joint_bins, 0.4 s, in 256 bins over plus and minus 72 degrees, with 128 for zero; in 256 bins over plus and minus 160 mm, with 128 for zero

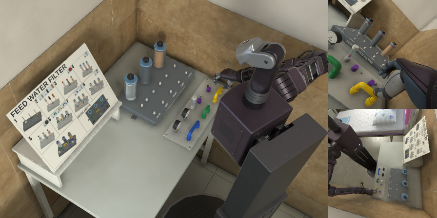R joints 28 75 -75 102 -37 -9 105, 418 -298 95, 24 11 -97, 88 40 26, 32, tips 12 17 104, 20 61 105, 5 62 105, -9 33 56, -18 33 50. Torso joints 783. Base. Camera -347 673 1475, 46 -39 -80, -57 -82 7

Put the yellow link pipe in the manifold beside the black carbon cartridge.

123 127 132 127 124 129 130 101 128 128 128 128 128 128 128 128 128 128 128 128 128 128 128 128 128 128 128
